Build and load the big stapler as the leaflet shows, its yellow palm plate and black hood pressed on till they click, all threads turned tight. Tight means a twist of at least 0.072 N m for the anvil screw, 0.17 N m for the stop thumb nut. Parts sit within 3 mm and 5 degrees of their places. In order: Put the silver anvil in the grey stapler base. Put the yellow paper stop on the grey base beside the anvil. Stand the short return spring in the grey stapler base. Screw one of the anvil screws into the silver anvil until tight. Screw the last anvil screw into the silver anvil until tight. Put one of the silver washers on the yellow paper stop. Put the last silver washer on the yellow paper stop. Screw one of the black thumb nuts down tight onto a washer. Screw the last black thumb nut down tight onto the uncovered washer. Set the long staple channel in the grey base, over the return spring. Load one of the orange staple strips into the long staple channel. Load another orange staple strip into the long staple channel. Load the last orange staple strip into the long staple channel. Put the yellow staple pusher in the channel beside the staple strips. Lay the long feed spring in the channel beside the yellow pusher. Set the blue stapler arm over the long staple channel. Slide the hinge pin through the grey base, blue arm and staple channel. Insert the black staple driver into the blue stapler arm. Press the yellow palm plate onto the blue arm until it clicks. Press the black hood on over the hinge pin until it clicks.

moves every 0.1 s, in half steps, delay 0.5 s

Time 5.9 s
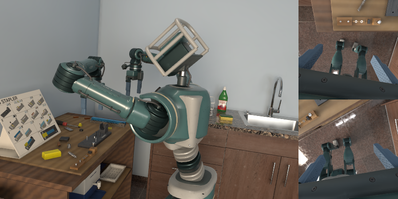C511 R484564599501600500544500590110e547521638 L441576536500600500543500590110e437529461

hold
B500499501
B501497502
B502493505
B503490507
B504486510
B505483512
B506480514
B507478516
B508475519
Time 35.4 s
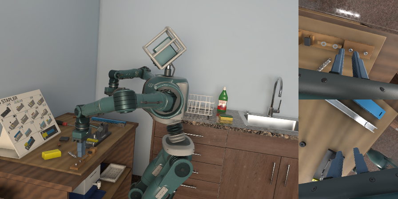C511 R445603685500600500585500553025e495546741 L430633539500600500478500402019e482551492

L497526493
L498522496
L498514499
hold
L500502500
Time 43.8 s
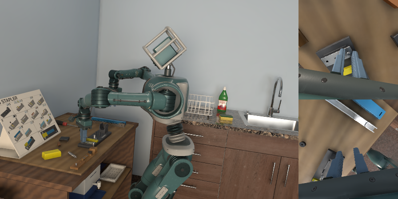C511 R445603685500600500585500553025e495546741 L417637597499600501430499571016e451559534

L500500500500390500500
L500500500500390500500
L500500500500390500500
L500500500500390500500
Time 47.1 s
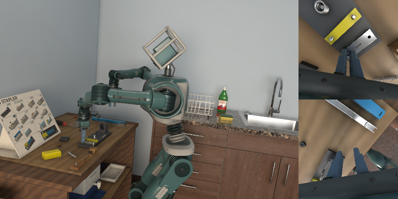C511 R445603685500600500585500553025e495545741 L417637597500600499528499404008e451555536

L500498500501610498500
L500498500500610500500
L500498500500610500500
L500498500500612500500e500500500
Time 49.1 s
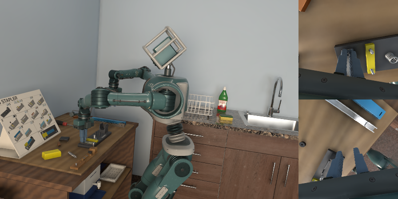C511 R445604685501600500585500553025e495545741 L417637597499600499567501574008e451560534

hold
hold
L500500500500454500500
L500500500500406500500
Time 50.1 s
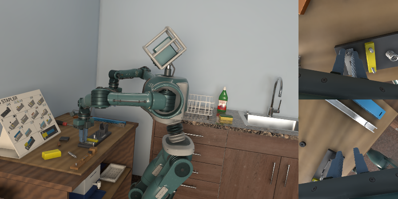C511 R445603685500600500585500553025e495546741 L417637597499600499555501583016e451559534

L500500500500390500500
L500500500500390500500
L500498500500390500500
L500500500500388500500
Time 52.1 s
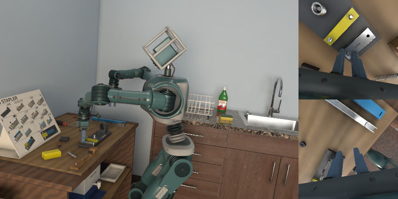C511 R445603685500600500585500553025e495546741 L417637597499600499543500410016e451556535

L502500501500436500500
L500500500500478500500
hold
hold
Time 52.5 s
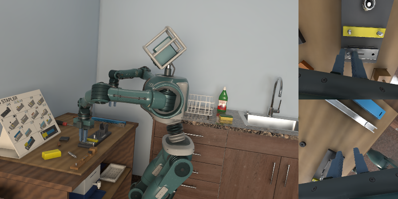C511 R445603685500600500585500553025e495545741 L417637597499600499596500471016e451554536

hold
L500500500500546500500
L500500500500592500500
L500500500500610500500e500502500
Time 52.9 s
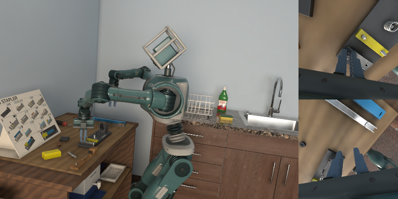C511 R445603685500600500585500553025e495545741 L417637597499600499598501520008e451553536

L500500500500610500500
L500500500500610500500
L502500501500610500500
L502500501500610500500
L500498500500610500500
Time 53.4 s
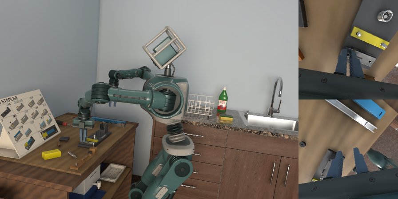C511 R445603685500600500585500553025e495545741 L417637597499600499599501486008e451554536

L500498500498610499500
L500498500500612500500e499502502
L500498500501612498500
L500498500501610498500
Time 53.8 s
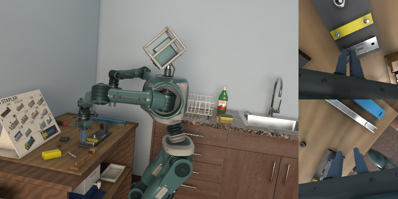C511 R445603685500600500585500553025e495546741 L417637597499600499556500417008e451555536

L501498498500608500500
L501498498500610500500
L500498500500610500500e501496498
L500498500500610500500
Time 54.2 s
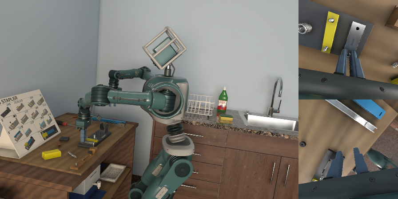C511 R445603685500600500585500553025e495546741 L417637597499600499476499403008e451557535

L500498500500610500500
L500498500500610500500
L500498500500610500500
L500498500500612500500
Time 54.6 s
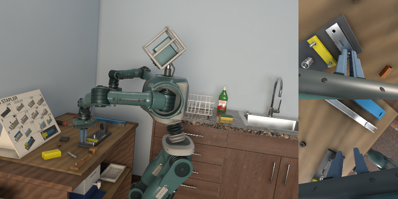C511 R445604685500600500585500553025e495546741 L417637597500600499412499452008e451558535

L500498500500610500500
L500498500500610500500e500498500
L500498500500610500500
L500498500498610499500
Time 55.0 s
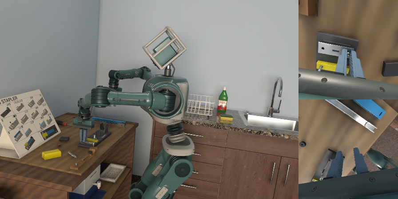C511 R445603685500600500585500553025e495546741 L417637597499600499405500533008e451558535

L500498500498610499500
L500498500500610500500
L500498500501610498500
L500498500501602498500e498498499
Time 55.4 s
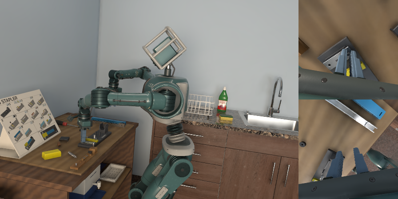C511 R445603685500600500585500553025e495546741 L417637597499600499461500592008e451559534

L500498500500564500500
L500498500500522500510
L500498500500504500508
hold
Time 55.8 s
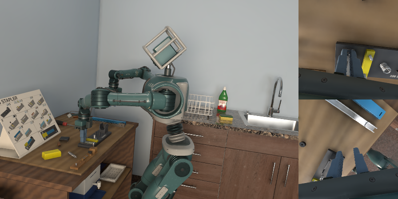C511 R445603685500600500585500553025e495545741 L417637597499600499542501591008e451560534

hold
hold
hold
L500500500500454500500
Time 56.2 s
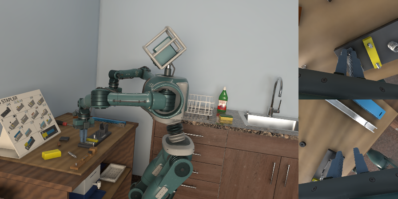C511 R445603685500600500585500553025e495545741 L417637597500600499580501560009e451560534

L500500500500408500500
L500500500499390502500
L500500500499390502500
L500500500500390500500e500490503
L500500500500390500500
L500500500500390500500
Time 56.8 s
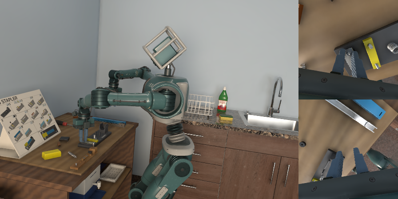C511 R445603685500600500585500553025e495545741 L417637597500600499571501570016e451560534

L502500501500390500500
L500500500500390500500
L500500500500388500500
L500500500500390500500
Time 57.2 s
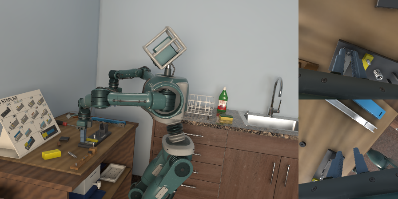C511 R445603685500600500585500553025e495546741 L417637597500600499496501600016e451559534

L500500500500390500500
L500500500499390502500
L500500500499390502500e499488504
L500500500500390500500
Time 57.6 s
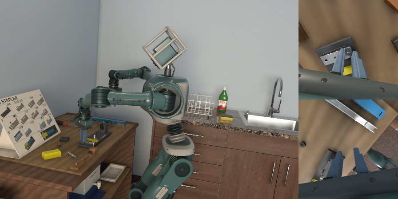C511 R445603685500600500585500553025e495546741 L417637597500600499424501564016e451558535

L500500500500390500500
L500500500500390500500
L500500500499390502500
L500500500499390502500
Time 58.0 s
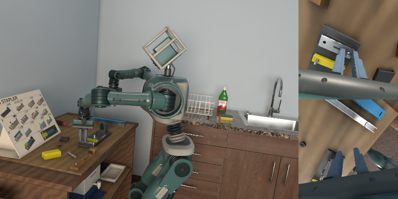C511 R445603685500600500585500553025e495546741 L417637597500600499401500487016e451558535

L500500500500390500500
L500500500500390500500
L500500500500388500500e499490504
L502500501500390500500
